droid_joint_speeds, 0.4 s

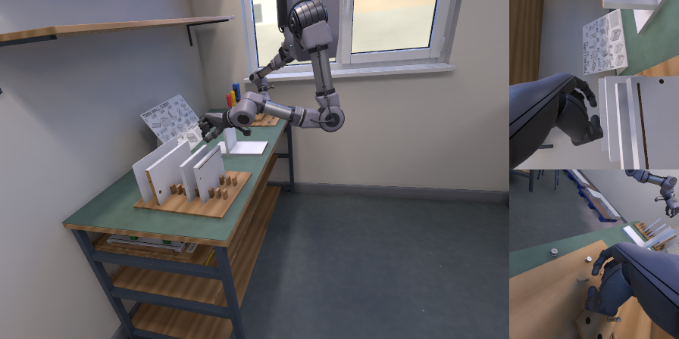R joints -13 59 56 99 -88 -136, 173 -624 846, 0 0 -100, -11 99 0, 10, tips 16 29 109, 22 64 110, 5 44 74, -11 40 66, -27 38 60. L joints -15 9 128 34 -45 -81, 479 245 1026, 80 20 -57, -38 90 -21, 6, tips 16 -31 108, 22 -62 110, 5 -43 74, -11 -40 66, -27 -38 59. Torso joints 577. Base. Camera 249 1290 1417, 3 -88 -47, -99 2 -11

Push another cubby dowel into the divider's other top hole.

[-0.05, -0.07, 0.07, -0.03, 0.10, 0.05, 0.90, 0.000, 0.000, 0.000, 0.000, 0.000, 0.000, 0.000, 0.000, 0.000, 0.000, 0.000, 0.000, 0.000, 0.000, 0.000, 0.00, 0.00, 0.00, 0.00, 0.00, 0.00, 0.93, 0.000, 0.000, 0.000, 0.000, 0.000, 0.000, 0.000, 0.000, 0.000, 0.000, 0.000, 0.000, 0.000, 0.000, 0.000, 0.000, 0.000, 0.000, 0.000]
